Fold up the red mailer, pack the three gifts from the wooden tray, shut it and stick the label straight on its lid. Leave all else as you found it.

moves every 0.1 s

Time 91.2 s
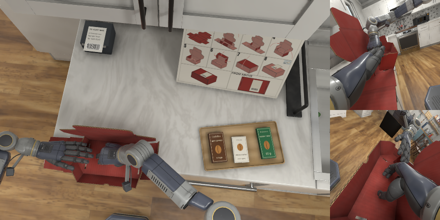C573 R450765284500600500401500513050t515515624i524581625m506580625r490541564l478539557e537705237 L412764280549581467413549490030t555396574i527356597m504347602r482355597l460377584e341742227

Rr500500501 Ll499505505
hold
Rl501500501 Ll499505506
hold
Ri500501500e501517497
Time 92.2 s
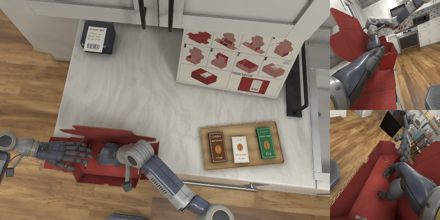C573 R451765284500600500401500513050t515515624i524581625m506580625r490541565l479539558e535721234 L412764280549581467413549490030t555396574i527356597m504347602r482355597l460377585e341742226

Re487541489 Ll498505505
Re488533490
hold
hold
R503509498
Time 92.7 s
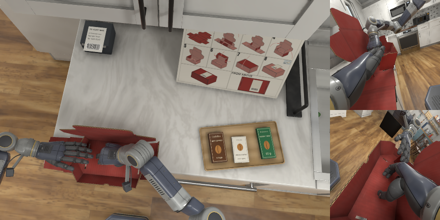C573 R451765284500600500401500513050t515515624i524581625m506580625r490541565l479539558e531731232 L412764280549581467413549490030t555396574i527356597m504347602r482355597l460377585e341742226

R506498497t500494501i500503501m500504501
R510485496499501500500t500484502i500512502m500514502r500500501l500500501
R509473494500508501500t500477500i500520500m500522501
R506470491501515501500t500479498m500521499
R504472491501519500500i500512497
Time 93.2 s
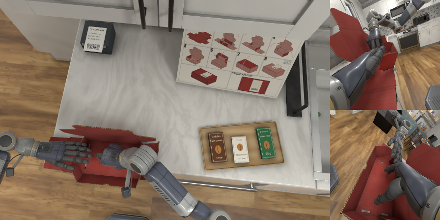C573 R454755281500600501404500528096t515491624i524602626m506603626r490541566l479539559e535730230 L412764280549581467413549490030t555396574i527356597m504347602r482355597l460377585e340743226

R502476491500519500500 L501504499
R501482492499519500500i500503499
R500487492499519500500e507492499
R499491492500519500500
R499493492500519500500
